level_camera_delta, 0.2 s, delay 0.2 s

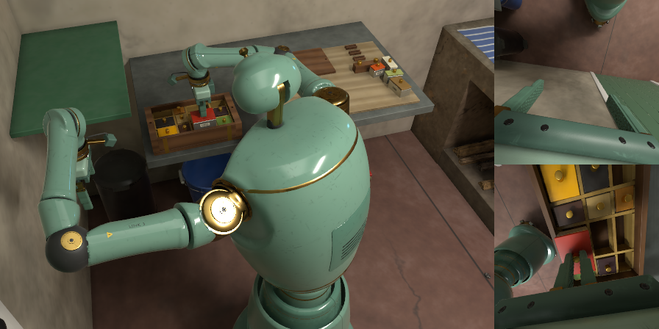R -166 1005 1218, 0 100 0, -27 0 96, 12. L -419 896 789, 0 100 0, 18 0 -98, 110. Base. Camera 1124, -1 72 69, 100 2 0

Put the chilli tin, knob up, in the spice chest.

R501529500501500500488 L500500500 B500500500
